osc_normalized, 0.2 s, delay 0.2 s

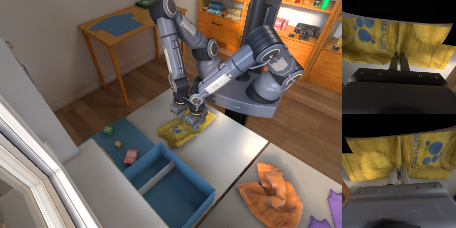R 361 -172 16, 0 0 -100, 97 -22 0, 8. L 387 -73 17, 0 0 -100, -97 22 0, 7. Base. Camera 977 216 814, -55 -41 -72, -54 84 -6

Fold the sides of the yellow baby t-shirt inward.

[0.000, 0.000, -0.004, 0.008, -0.001, 0.000, 0.90, 0.001, 0.005, -0.001, -0.003, -0.001, -0.014, 0.93, 0.000, 0.000, 0.000]
